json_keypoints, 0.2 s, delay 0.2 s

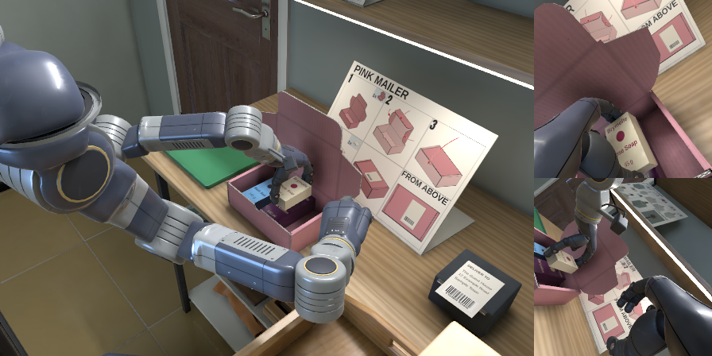R 479 -327 188, 60 14 -79, 58 59 55, 43, tips 15 18 124, 23 76 125, 6 76 125, -10 40 66, -21 39 59. L 543 -106 106, 0 1 -100, -100 -1 0, 75, tips 15 -1 125, 24 -91 125, 7 -91 125, -10 -43 56, -22 -42 51. Base. Camera 5 -684 789, 49 60 -63, 77 -63 -1
{"right": {"points": [406.3, -343.2, 282.4, 460.1, -345.6, 170.6, 497.1, -307.9, 205.6], "thumb": [15.1, 17.7, 124.3], "index": [23.4, 76.1, 125.0], "middle": [6.1, 75.9, 125.4], "ring": [-9.7, 40.2, 66.4], "little": [-21.2, 39.2, 59.4]}, "left": {"points": [543.6, -106.7, 225.7, 495.9, -106.5, 105.8, 590.5, -105.5, 105.5], "thumb": [15.0, -1.1, 124.6], "index": [23.9, -90.7, 125.3], "middle": [6.7, -90.7, 124.8], "ring": [-10.3, -43.0, 55.6], "little": [-22.1, -42.2, 50.8]}, "base": [0.0, 0.0, 0.000]}

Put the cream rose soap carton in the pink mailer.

{"right": {"points": [406.1, -343.4, 282.4, 459.9, -345.9, 170.6, 497.0, -308.1, 205.6], "thumb": [15.2, 17.7, 124.4], "index": [23.5, 76.5, 125.2], "middle": [6.0, 76.1, 125.4], "ring": [-9.8, 40.6, 66.3], "little": [-20.7, 39.2, 59.4]}, "left": {"points": [544.4, -144.0, 225.9, 504.4, -144.6, 106.0, 584.1, -143.8, 105.9], "thumb": [15.8, -24.4, 123.6], "index": [23.4, -81.6, 125.7], "middle": [6.4, -78.8, 123.8], "ring": [-10.6, -43.3, 55.5], "little": [-21.7, -42.2, 50.7]}}
